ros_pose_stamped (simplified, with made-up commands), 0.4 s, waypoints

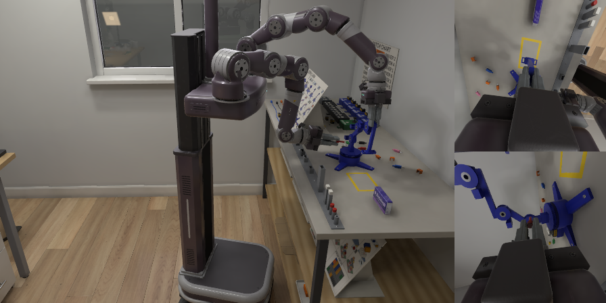R 450 100 124, 95 28 -16, -15 -6 -99, 13. L 572 -5 251, 5 -19 -98, -97 -26 0, 9. Base. Camera 344 -1365 725, -22 88 -42, 97 24 -1
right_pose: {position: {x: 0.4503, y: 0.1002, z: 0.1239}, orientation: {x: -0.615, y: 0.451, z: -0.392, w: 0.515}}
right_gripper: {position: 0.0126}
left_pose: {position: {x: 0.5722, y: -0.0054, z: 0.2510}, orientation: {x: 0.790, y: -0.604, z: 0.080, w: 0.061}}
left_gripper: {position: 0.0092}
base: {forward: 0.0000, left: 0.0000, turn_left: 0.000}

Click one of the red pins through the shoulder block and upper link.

right_pose: {position: {x: 0.4564, y: 0.1490, z: 0.1173}, orientation: {x: -0.558, y: 0.438, z: -0.415, w: 0.570}}
right_gripper: {position: 0.0004}
left_pose: {position: {x: 0.5715, y: -0.0053, z: 0.2514}, orientation: {x: 0.790, y: -0.605, z: 0.081, w: 0.060}}
left_gripper: {position: 0.0000}
base: {forward: -0.0001, left: 0.0000, turn_left: 0.000}
